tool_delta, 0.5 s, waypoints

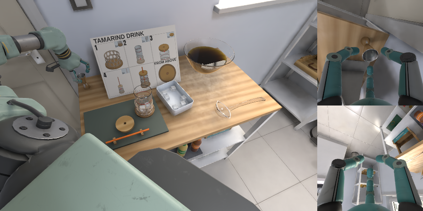R 527 433 75, 27 91 32, -36 -21 91, 34, tips 0 -25 146, 21 12 147, -22 13 147. L -409 533 615, -3 97 26, -93 -12 35, 59, tips 0 38 147, 33 -19 147, -33 -19 147. Base. Head 35 52. Camera 633, 0 79 61, 100 0 0

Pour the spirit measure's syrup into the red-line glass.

R500500500500500500501t500499500i500500500m500500500 L505499533500500500501t500500500i500500500m500500500 B500500500 E500500
